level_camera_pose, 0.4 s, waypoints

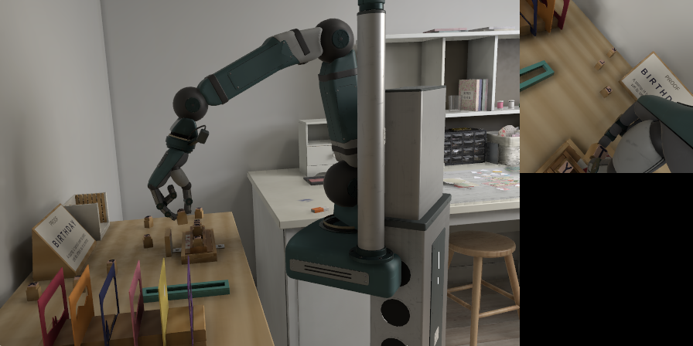R -190 272 992, 30 95 7, -92 31 -24, 8, tips 15 30 124, 16 62 125, 7 45 64. Base. Camera 1204, -1 19 98, 100 4 0
R453568498530595507408531476008t500500500i500500500m500500500 B500500500

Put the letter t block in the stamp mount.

R458570515525597505404526487000t500504499i501496499
